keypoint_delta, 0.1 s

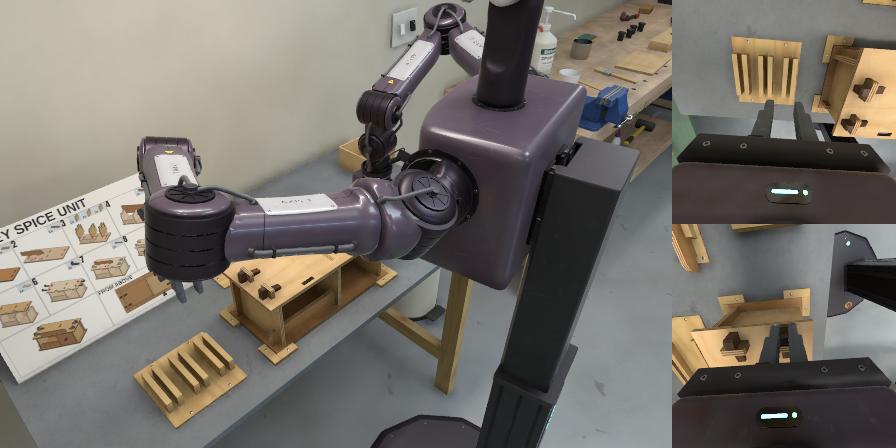R 82 744 1009, 0 100 0, 70 0 -72, 11. L -286 691 721, 0 100 0, 72 0 69, 26. Base. Camera 901, -1 60 80, 100 1 0

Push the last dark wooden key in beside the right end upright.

R498500497506501493491501509 L500500500500500501500500501 B500500500
